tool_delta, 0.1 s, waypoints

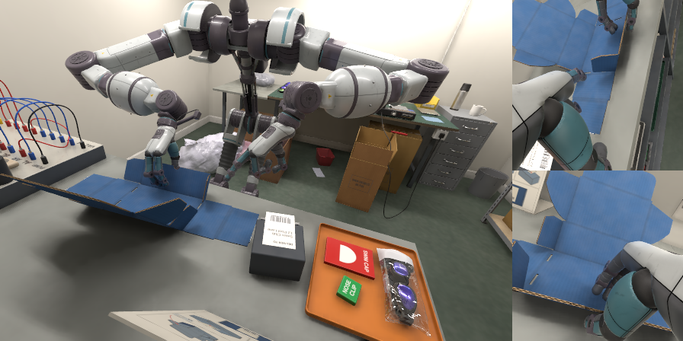R -249 444 648, 20 96 -20, -38 -11 -92, 34, tips 21 30 153, 29 85 155, 6 85 154. L 67 382 606, 19 98 -2, 89 -17 43, 70, tips 24 -26 133, 38 -177 119, 8 -55 93. Base. Camera 491, 5 51 86, 100 -9 0

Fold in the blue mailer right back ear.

R508487479503501490499t500501500i500500500m500500500 L499500500499500500501t500501500i499499500m500500500 B500500500
